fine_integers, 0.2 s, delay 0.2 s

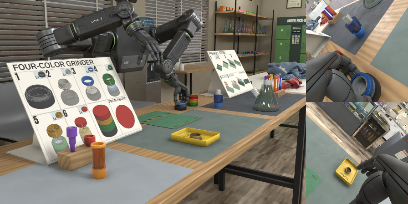R 456 -341 247, 0 0 -100, 100 0 0, 81, tips 13 -10 103, 18 89 104, 3 89 105, -11 90 102, -24 88 86. L 379 30 34, 0 0 -100, -35 -94 0, 43, tips 13 -11 104, 17 -66 105, 3 -67 105, -10 -60 102, -23 -63 92. Base. Camera 1129 -1309 319, -55 81 -18, 83 56 0
45575,-34080,24703,-22193,-22195,-5,8060,1255,-1029,10331,1775,8899,10427,331,8948,10526,-1055,8990,10218,-2367,8784,8576,37928,2984,3419,30896,-5638,-76,4298,1347,-1103,10438,1735,-6623,10473,314,-6700,10488,-1038,-6028,10156,-2334,-6258,9202,0,0,0

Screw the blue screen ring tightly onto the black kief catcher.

45629,-34034,24709,-22194,-22194,16,8060,1253,-1026,10332,1776,8898,10428,330,8947,10526,-1056,8989,10218,-2367,8783,8577,37701,2912,3145,23763,-20540,-76,2823,1276,-3739,9842,1714,-5199,10226,399,-5802,10332,-1016,-5919,10136,-2329,-6243,9202,7,2,3
